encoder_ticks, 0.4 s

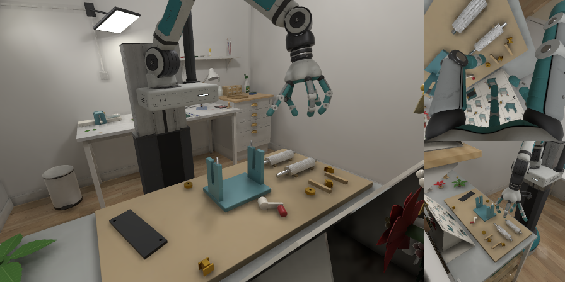R joints -28 28 100 -9 42 35, 593 259 225, 21 0 -98, 98 -2 21, 63, tips 0 -40 147, 112 -36 130, 23 32 147, -23 32 147, -111 -36 130. Torso joints 790. Base. Camera 1000 -302 373, -82 46 -34, 50 86 -6
1726,2369,3183,1950,2524,2448,63,0,-40,147,112,-36,130,23,32,147,-23,32,147,-111,-36,130,790,0,0,2048

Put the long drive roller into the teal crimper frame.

1726,2365,3182,1951,2529,2447,63,0,-39,147,113,-37,129,23,32,147,-23,32,147,-113,-37,129,747,0,0,2048
